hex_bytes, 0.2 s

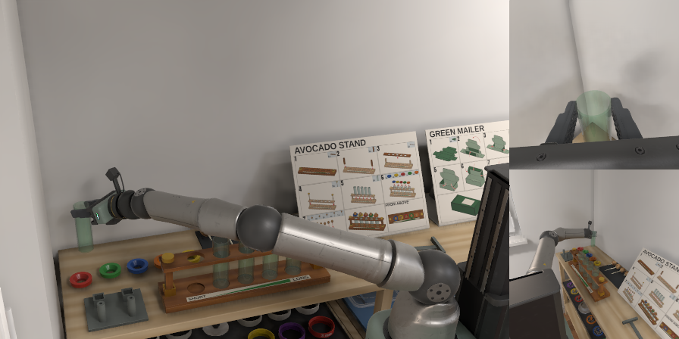R -431 833 1389, -84 34 41, 44 0 90, 42. Base. Camera 985, 1 45 89, 100 -3 0

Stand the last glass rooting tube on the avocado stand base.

86E8105ED68180288DB17800800800
